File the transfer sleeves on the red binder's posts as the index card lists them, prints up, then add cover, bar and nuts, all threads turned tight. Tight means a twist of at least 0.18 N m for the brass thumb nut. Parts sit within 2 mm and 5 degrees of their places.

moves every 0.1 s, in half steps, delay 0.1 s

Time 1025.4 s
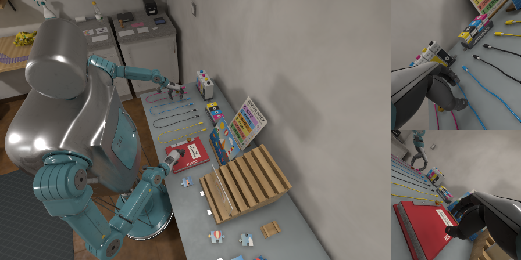C554 R477732371530587540552450569032t515524624i524570625m506570625e421696269 L465743505503600499404503472046t515483624i524423625m506423625e379666477

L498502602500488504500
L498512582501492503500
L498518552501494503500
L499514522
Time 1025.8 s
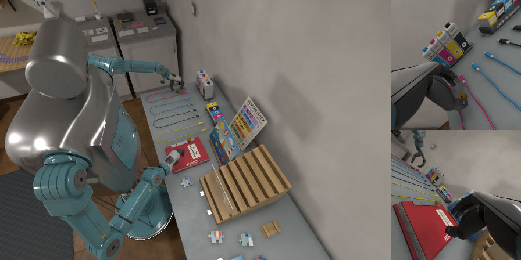C554 R477732371530587540552450569032t515524624i524570625m506570625e421696269 L464744524501600500406501465046t515483624i524423625m506423625e389667479

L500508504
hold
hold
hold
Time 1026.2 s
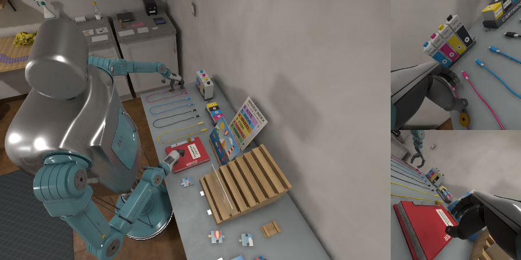C554 R477732371530587540552450569032t515524624i524570625m506570625e421696269 L464745526500600500407500464046t515483624i524423625m506423625e390667479

L497500501500490500500
L493498501500480500500
L488498503500472500500
L488498503500466500500
